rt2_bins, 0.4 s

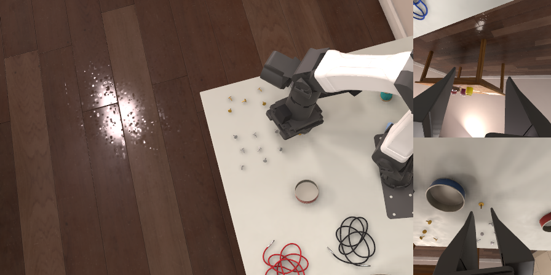R 246 -423 835, 27 8 -96, -46 89 -6, 26. L 317 328 931, 59 -30 -75, 46 89 1, 75. Camera 300 287 2205, 11 -45 -88, -99 4 -14

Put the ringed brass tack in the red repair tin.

0 128 130 123 133 132 130 168 128 128 128 128 128 128 0
